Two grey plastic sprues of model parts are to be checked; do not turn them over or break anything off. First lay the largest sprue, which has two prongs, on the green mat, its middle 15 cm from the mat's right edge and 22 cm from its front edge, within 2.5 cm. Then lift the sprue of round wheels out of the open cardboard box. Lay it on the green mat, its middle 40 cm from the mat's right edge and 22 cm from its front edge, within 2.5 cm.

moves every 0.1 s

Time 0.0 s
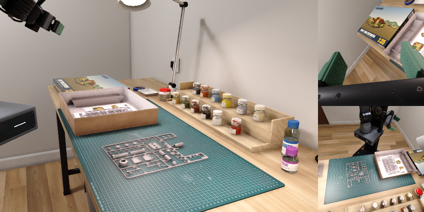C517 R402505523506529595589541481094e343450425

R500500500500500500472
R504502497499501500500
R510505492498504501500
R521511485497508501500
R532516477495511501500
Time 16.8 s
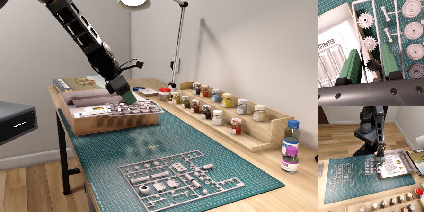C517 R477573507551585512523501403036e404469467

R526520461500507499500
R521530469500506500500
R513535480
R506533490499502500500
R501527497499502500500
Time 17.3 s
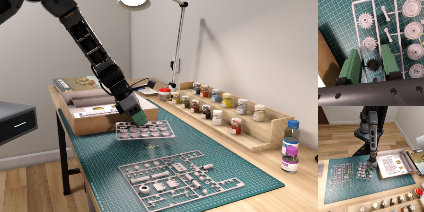C517 R488587490552585508514501401036e415479465

R500522501
R499517502
R499512502
R499508502
R499505501
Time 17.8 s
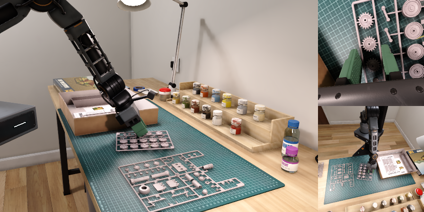C517 R488597491552585506512500401036e418485467

R499503500
hold
hold
R500500500500500500500
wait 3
R500500500500500500510
R500500500500500500505
hold
hold
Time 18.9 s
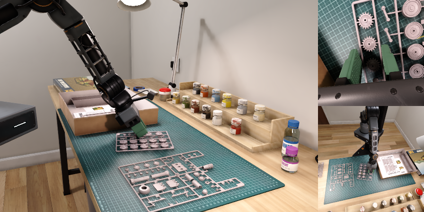C517 R488597491553585506512500401036e418485467

hold
hold
hold
hold
hold
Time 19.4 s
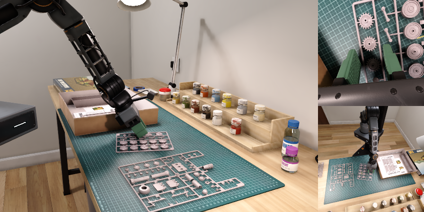C517 R488597491553585506512500401041e418485467

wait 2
R500499500
R500496500
R500489500501500500500
R499480500501500499500
R497466499502500497500
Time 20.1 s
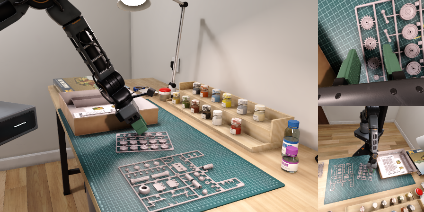C517 R488593491553584507512500401041e416482466

R493454497502500496540
R489449495502500496540
R487453494502499496540
R488464495501499497540
R491478496501500498540
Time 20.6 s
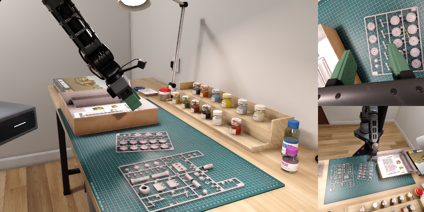C517 R483571489559580510513503401056e402465460

R495489498501500499533
hold
hold
hold
hold
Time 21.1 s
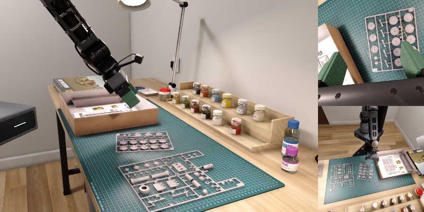C517 R481566488560579511513504401094e400463458

hold
hold
hold
hold
hold
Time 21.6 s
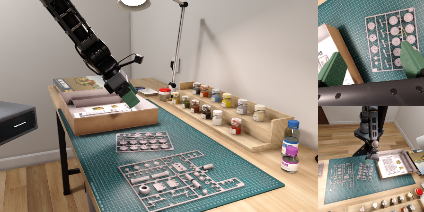C517 R481566488560579511513504401094e400463459

hold
hold
hold
hold
hold
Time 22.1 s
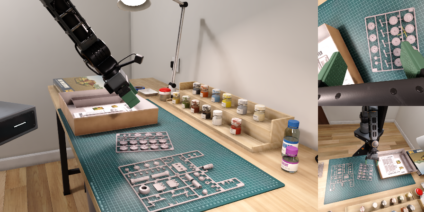C517 R481566488560579511513504401094e400463459

done
